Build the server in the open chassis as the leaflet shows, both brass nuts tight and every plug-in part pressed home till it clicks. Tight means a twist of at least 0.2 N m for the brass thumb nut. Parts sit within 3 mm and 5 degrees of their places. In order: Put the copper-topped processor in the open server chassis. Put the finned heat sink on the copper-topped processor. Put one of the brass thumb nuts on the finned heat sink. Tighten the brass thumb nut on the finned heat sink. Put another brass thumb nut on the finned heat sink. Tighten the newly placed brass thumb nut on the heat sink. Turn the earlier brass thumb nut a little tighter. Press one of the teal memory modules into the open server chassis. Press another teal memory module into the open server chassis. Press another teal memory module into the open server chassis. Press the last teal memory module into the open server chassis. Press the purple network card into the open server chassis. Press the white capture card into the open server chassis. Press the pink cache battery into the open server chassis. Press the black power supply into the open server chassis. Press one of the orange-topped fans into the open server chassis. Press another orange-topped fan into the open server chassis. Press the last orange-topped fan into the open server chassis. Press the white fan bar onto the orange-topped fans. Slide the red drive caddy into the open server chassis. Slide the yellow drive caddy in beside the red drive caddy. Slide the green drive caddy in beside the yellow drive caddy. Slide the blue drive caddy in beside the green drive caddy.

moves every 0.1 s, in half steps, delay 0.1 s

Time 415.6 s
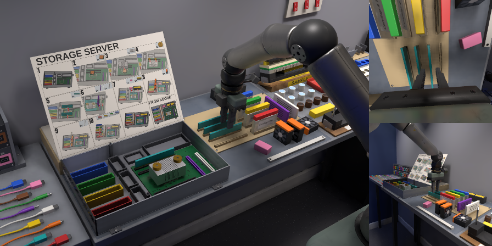C535 R549692529500600500554500416027e579586459

R500528500
R499532498
R501526497
R500514500
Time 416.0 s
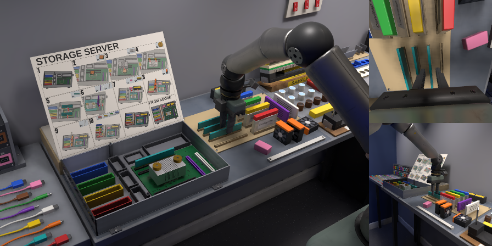C535 R548697529500600500554500416027e578588460

R500504500
hold
R499500498500500500473
R500500500
